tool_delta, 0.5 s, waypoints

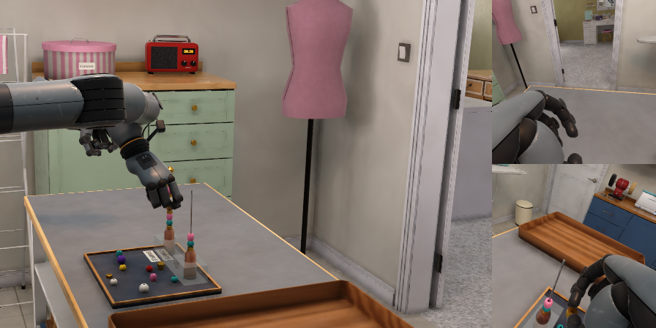R -153 472 1509, 25 96 15, 52 1 -86, 1, tips 17 32 108, 25 56 109, 6 44 66, -13 42 59. L -353 427 1810, 42 87 -27, -56 1 -83, 10, tips 17 -28 107, 26 -64 109, 6 -44 75, -13 -40 66. Base. Camera 640, 1 23 97, 100 -4 0

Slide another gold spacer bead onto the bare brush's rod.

R537536458502500494499t500503499i500496498m500500501r500500500 L501500500500500500501t500500500i499500500m500500500r500500500 B500500500
